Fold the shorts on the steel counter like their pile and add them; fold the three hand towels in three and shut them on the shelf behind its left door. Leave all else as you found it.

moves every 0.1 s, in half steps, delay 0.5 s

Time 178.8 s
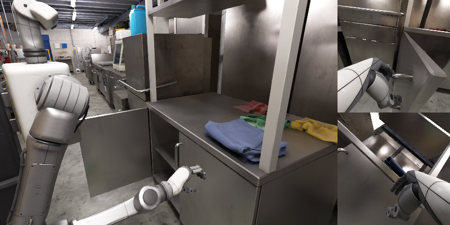C519 R524628408569562537545423545043t514521634i525580636m506580636r489581631e403616338 L339643577550576459437500423045t514480634i525419635m506418635r489418631e272564509

L478466516
L478464516
L481468515
L489480509
hold
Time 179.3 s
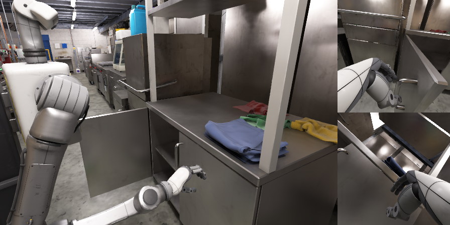C519 R524628408569562537545423545043t514521634i525580636m506580636r489581631e403616338 L334636580550576459437500423045t514480634i525419635m506418635r489418631e272559511

hold
hold
R501496498 L500494497
R501484498e500484500 L500480497e500486497
R501468498e499466502 L501464498e501470498
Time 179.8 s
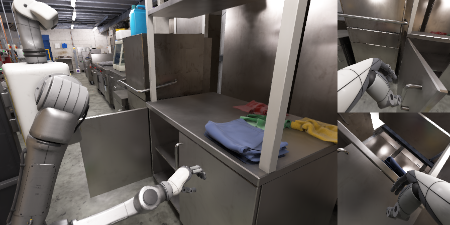C519 R524628408569562537545423545043t514521634i525580636m506580636r489581631e403616338 L329629585550576459437500423045t514480634i525419635m506418635r489418631e271554513

R500454497e500456500 L501452498e500456500
R498446499e504456493 L500446497e497450500
R501450498e504458493 L500448497e498454499
R501458498e500458500 L501456498e502460501
R501460498e497458503 L501460498e502462501
R500462500e496458505 L500462500e502464501
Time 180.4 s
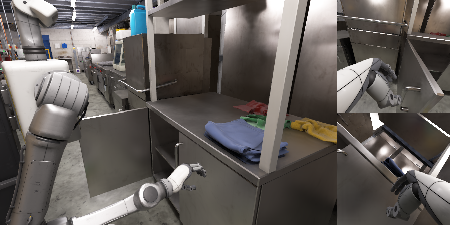C519 R524624408569562537545423545043t514521634i525580636m506580636r489581631e403613338 L329624585550576459437500423045t514480634i525419635m506418635r489418631e271550512

R501472498e494462510 L501470498e504472501
hold
L500496497
hold
hold
